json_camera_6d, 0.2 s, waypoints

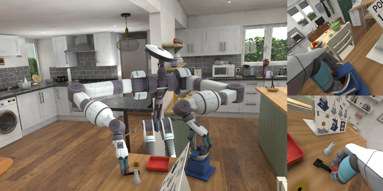R -110 427 1195, 7 97 21, 13 20 -97, 11, tips 22 42 153, 33 75 155, 8 73 154. L 310 303 1169, 5 98 21, -80 -9 60, 45, tips 21 -25 153, 33 -91 154, 9 -90 154. Base. Camera 691, -5 -98 -20
{"right": {"position": [-0.110, 0.427, 1.195], "rotation": [0.989, -0.093, 0.113, 0.130, 0.203, -0.970], "gripper": 0.011, "thumb": [0.022, 0.042, 0.153], "index": [0.033, 0.075, 0.155], "middle": [0.008, 0.073, 0.154]}, "left": {"position": [0.310, 0.303, 1.169], "rotation": [-0.600, 0.196, -0.776, -0.799, -0.090, 0.595], "gripper": 0.045, "thumb": [0.021, -0.025, 0.153], "index": [0.033, -0.091, 0.154], "middle": [0.009, -0.090, 0.154]}, "base": [0.000, 0.000, 0.000]}

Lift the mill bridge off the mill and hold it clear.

{"right": {"position": [-0.110, 0.428, 1.196], "rotation": [0.989, -0.092, 0.114, 0.131, 0.206, -0.970], "gripper": 0.000, "thumb": [0.023, 0.056, 0.149], "index": [0.032, 0.067, 0.152], "middle": [0.008, 0.067, 0.151]}, "left": {"position": [0.310, 0.303, 1.169], "rotation": [-0.601, 0.195, -0.775, -0.798, -0.090, 0.596], "gripper": 0.034, "thumb": [0.021, -0.031, 0.153], "index": [0.033, -0.086, 0.154], "middle": [0.009, -0.085, 0.154]}, "base": [0.000, 0.000, 0.000]}
